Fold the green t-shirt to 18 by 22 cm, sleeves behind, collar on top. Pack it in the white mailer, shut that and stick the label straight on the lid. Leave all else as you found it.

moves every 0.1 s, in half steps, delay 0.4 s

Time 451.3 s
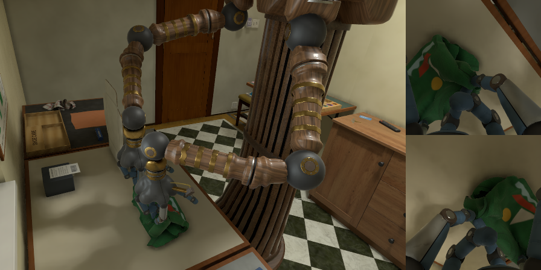C527 R452670465502600502551501414000t500492677i646500657m500512679r526500613e438550555 L478670421503600501551499414002t500507677i646500657m500486680r526500613e580602405

R531460520503500496500 L530460522503500496500e502462466
R533460520503500496500 L532460522503500494500e501454462
R533466520503500496500 L530464522e499452463
R527470517 L527470519e499452465
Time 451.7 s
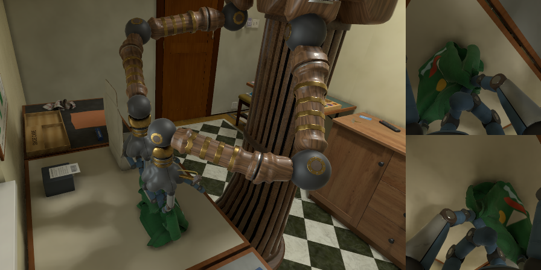C527 R458661468504600503551501414000t500492677i646500657m500512679r526500613e435543558 L483661424505600502552499414002t500507677i646500657m500486680r526500613e583599402

R520478514501500496500 L519478516502500498500e497460471
R514484511 L514484511503500496500e496470481
R509492508 L509490508e494484491
hold
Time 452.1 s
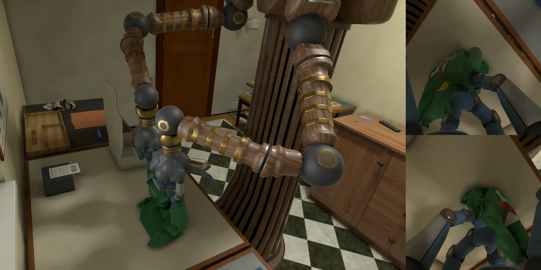C527 R465653472506600504551501414000t500492677i646500657m500512679r526500613e434539561 L490653429507600503552499414002t500507677i646500657m500486680r526500613e584589394

hold
hold
hold
hold
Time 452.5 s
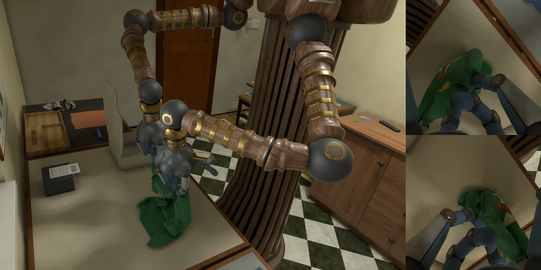C527 R467650474507600505551500414000t500492677i646500657m500512679r526500613e433538562 L493650430508600504552499414002t500507677i646500657m500486680r526500613e584585391

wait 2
R503492505 L503494505
R507486505502500500500 L505488505
R509480508502500498500 L509480506500500498500e496484489
R513476509 L513474509e494470480
R514468511500500498500 L516468511502500498500e492458476
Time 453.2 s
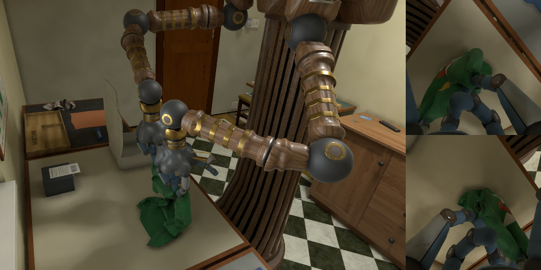C527 R467650474507600505551500414000t500492677i646500657m500512679r526500613e433537562 L493650430508600504552499414002t500507677i646500657m500486680r526500613e584585391

R518464514501500496500 L518464514503500496500e494462478
R520460514503500496500 L520460514503500496500e492458478
R519458516503500496500 L519458516503502496500e492450476
R520456514503500494500 L522456514503502496500e494454480
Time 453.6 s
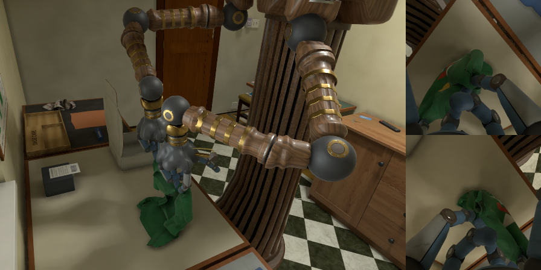C527 R469646475508599506551501414000t500492677i646500657m500512679r526500613e433535562 L495646432509599504552499414002t500507677i646500657m500486680r526500613e584579387

R522458514 L522458514503500496500e496452479
R521458516503500496500 L522458514503500496500e492446478
R521458516503500496500 L522458514503500494500e493456482
R524458515503500494500 L521458516505500495500e498474491
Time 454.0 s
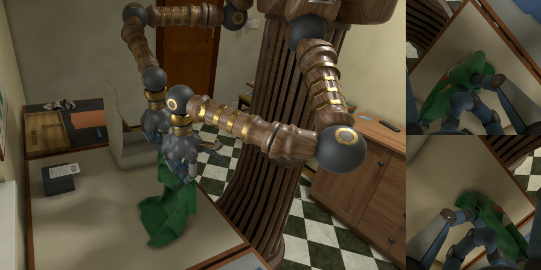C527 R473637478511599507551501414000t500492677i646500657m500512679r526500613e432530565 L499637434512599506551499414002t500507677i646500657m500486680r526500613e584569383

R523458517503500494500 L523458517e501478494
R521458516 L523458517503500496500e500462488
R523460517501500496500 L523460517503500494500e493444484
R523460517503500494500 L523460517503500494500e492452488
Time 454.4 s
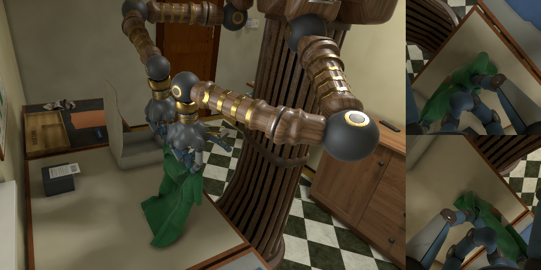C527 R478628480514599509551501414000t500492677i646500657m500512679r526500613e431525566 L504628437514599508551499414002t500507677i646500657m500486680r526500613e584560379

R523460517503500494500 L523460517503500496500
R523460517503500496500 L523460517503500496500
R525460517503498496500 L523458517503500494500
R525460519503498494500e499484506 L525460517503500494500
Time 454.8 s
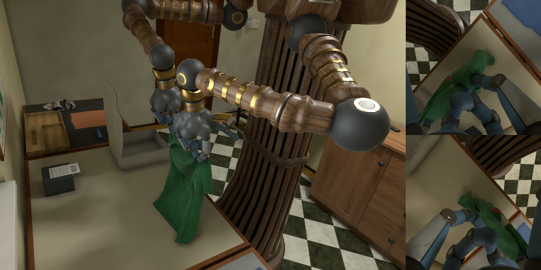C527 R483619484517598510551500414000t500492677i646500657m500512679r526500613e431521568 L509619440517598510551500414002t500507677i646500657m500486680r526500613e584550376

R523460519503500494500e499480506 L525460517503500496500e497454493
R523460519 L525462519503500496500e496434491
R525460519503500496500 L525460519503500494500e497450493
R525460519503500494500 L525460519503500494500e498472498
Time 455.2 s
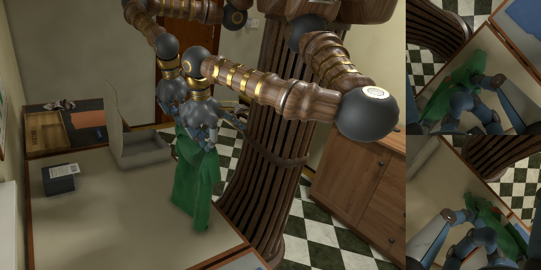C527 R488610487520597512551500414000t500492677i646500657m500512679r526500613e430517570 L514610443520597512551500414002t500507677i646500657m499486680r526500613e585546375

R527462517503500494500 L525462519e502480498
R525466519503500496500 L523464517503500496500
R523468517503500496500 L523466517503500494500
R519472516503500496500 L519472516
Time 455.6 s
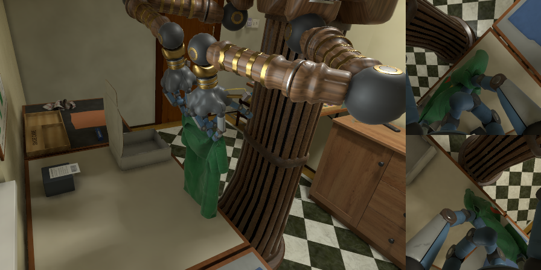C527 R493601490522596514551500414000t500492677i646500657m500512679r526500613e430512572 L519602447523597513551500414002t500507677i646500657m499486680r526500613e586535374

R516476513 L516478513
R512482510500500498500 L512482510503500496500
R508488510 L509486508
R505492507500500498500 L505492505
